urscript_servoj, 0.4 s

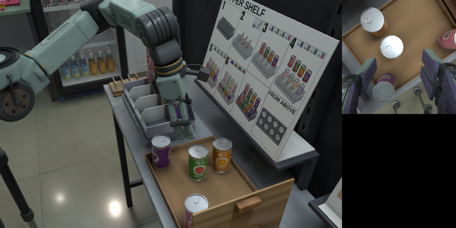R joints -32 111 72 114 76 87 -51, 635 -242 197, 23 -16 -96, -57 -82 0, 64. Torso joints 618. Base. Camera 385 -776 655, 29 75 -59, 93 -37 -1
servoj([-0.5640, 1.9296, 1.2567, 1.9867, 1.3327, 1.5162, -0.8941])
rq_move(119)
set_torso([0.618])
set_base([0.000, 0.000, 0.0000])

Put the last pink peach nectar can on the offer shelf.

servoj([-0.1276, 1.9281, 1.4221, 1.8592, 1.5017, 1.6881, -1.8101])
